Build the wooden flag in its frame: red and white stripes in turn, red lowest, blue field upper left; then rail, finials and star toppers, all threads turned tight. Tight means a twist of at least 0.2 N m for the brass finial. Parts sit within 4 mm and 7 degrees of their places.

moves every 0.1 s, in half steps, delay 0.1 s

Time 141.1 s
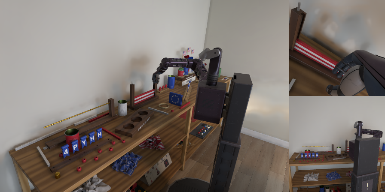C522 R526617626503599490436510577024t512521604i518558605m503557605r490558602l476559592e607576624

hold
hold
hold
R499500496
hold
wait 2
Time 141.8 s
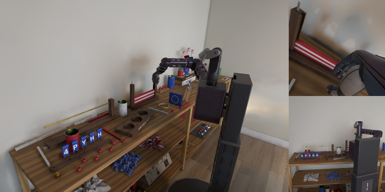C522 R526617626504599490437510577024t512521604i518558605m503557605r490558602l476559592e607575623

B501503501
B505510505
B511520511
B516531517
B520540522
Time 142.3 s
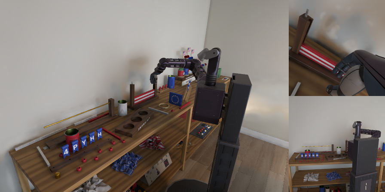C522 R519617620504599490435510575024t512521604i518558605m503557605r490558602l476559592e601575620

B524548527
B527553530
B528556531
B528558531
B528557531
